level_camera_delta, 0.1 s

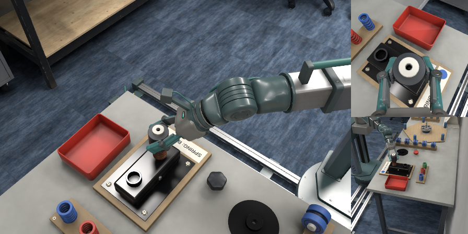R -48 653 458, -75 66 5, 6 0 100, 46. Camera 782, 0 78 62, 100 0 0

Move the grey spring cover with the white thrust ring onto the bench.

R503444495500500500488
